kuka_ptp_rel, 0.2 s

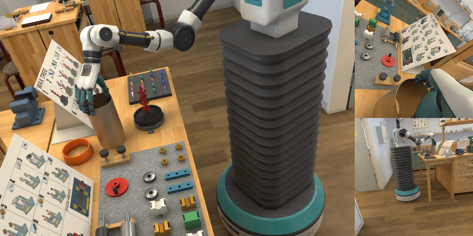R joints 53 -3 65 18 -86 -30, 662 -138 1044, -1 0 -100, 81 59 0, 94, tips 15 -9 124, 22 99 125, 4 101 125, -13 97 122, -28 93 108. Torso joints 430. Base. Camera 864 859 1657, -35 -72 -60, -83 54 -16

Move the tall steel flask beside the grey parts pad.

PTP_REL {A1 1.90, A2 -1.35, A3 -3.94, A4 -1.13, A5 2.19, A6 0.14}
GRIP(79.2)
